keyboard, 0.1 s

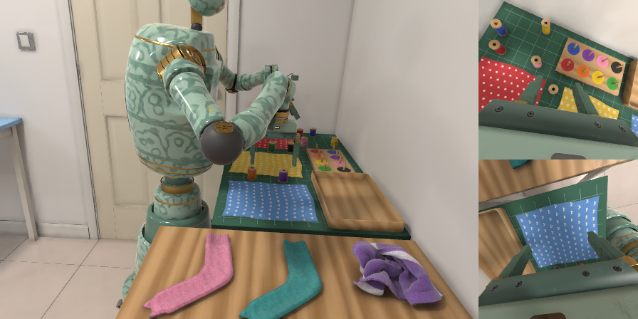R 114 358 932, 1 100 0, -100 1 4, 110. L 257 346 1478, 57 82 8, 13 0 -99, 59. Base. Camera 521, 1 36 93, 100 -4 0

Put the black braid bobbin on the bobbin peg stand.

L> d1 f12
